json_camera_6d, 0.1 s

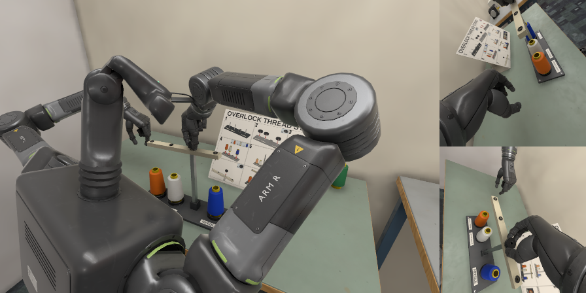R -84 -10 707, -1 88 47, -41 -43 80, 20, tips 14 28 124, 24 63 125, 6 63 125, -9 41 57, -21 41 52. L -313 -18 926, -1 88 47, -98 -9 15, 17, tips 15 -25 124, 15 -70 126, 6 -43 74, -9 -40 66, -21 -39 59. Base. Camera 1333, 1 -88 -47
{"right": {"position": [-0.084, -0.010, 0.707], "rotation": [-0.911, 0.187, -0.367, -0.412, -0.431, 0.803], "gripper": 0.020, "thumb": [0.014, 0.028, 0.124], "index": [0.024, 0.063, 0.125], "middle": [0.006, 0.063, 0.125], "ring": [-0.009, 0.041, 0.057], "little": [-0.021, 0.041, 0.052]}, "left": {"position": [-0.313, -0.018, 0.926], "rotation": [-0.176, 0.463, -0.869, -0.984, -0.092, 0.150], "gripper": 0.017, "thumb": [0.015, -0.025, 0.124], "index": [0.015, -0.070, 0.126], "middle": [0.006, -0.043, 0.074], "ring": [-0.009, -0.040, 0.066], "little": [-0.021, -0.039, 0.059]}, "base": [0.000, 0.000, 0.000]}

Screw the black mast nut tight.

{"right": {"position": [-0.085, -0.010, 0.707], "rotation": [-1.000, -0.019, 0.017, 0.024, -0.465, 0.885], "gripper": 0.005, "thumb": [0.017, 0.046, 0.119], "index": [0.023, 0.054, 0.123], "middle": [0.006, 0.056, 0.122], "ring": [-0.010, 0.042, 0.057], "little": [-0.021, 0.041, 0.051]}, "left": {"position": [-0.313, -0.018, 0.926], "rotation": [-0.176, 0.463, -0.869, -0.984, -0.092, 0.150], "gripper": 0.016, "thumb": [0.015, -0.024, 0.124], "index": [0.015, -0.069, 0.125], "middle": [0.006, -0.044, 0.074], "ring": [-0.010, -0.040, 0.065], "little": [-0.021, -0.039, 0.059]}, "base": [0.000, 0.000, 0.000]}
